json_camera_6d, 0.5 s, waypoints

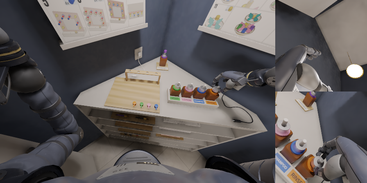R 439 -21 515, 5 56 82, -12 -82 57, 25, tips 15 26 125, 25 65 126, 7 66 125, -10 42 56, -22 41 51. L -232 -189 97, 62 -71 -33, 67 26 70, 96, tips 15 12 123, 21 -106 124, 4 -106 125, -13 -107 122, -28 -104 102. Camera 1394, 0 -62 -78
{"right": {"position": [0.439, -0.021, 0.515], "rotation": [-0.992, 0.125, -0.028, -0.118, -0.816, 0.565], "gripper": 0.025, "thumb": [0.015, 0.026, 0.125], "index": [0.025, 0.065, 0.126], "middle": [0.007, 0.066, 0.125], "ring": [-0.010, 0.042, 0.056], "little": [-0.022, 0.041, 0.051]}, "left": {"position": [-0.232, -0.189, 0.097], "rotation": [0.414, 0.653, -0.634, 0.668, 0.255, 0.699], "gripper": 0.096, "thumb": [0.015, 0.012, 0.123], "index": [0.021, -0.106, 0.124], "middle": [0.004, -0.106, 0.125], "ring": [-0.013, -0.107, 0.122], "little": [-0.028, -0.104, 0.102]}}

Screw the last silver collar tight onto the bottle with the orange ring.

{"right": {"position": [0.439, -0.019, 0.519], "rotation": [-0.993, 0.089, -0.082, -0.121, -0.780, 0.615], "gripper": 0.010, "thumb": [0.017, 0.045, 0.120], "index": [0.022, 0.055, 0.123], "middle": [0.006, 0.059, 0.123], "ring": [-0.010, 0.043, 0.056], "little": [-0.021, 0.041, 0.052]}, "left": {"position": [-0.232, -0.189, 0.097], "rotation": [0.428, 0.648, -0.630, 0.664, 0.248, 0.705], "gripper": 0.096, "thumb": [0.015, 0.012, 0.123], "index": [0.021, -0.106, 0.124], "middle": [0.004, -0.106, 0.125], "ring": [-0.013, -0.107, 0.122], "little": [-0.028, -0.104, 0.102]}}
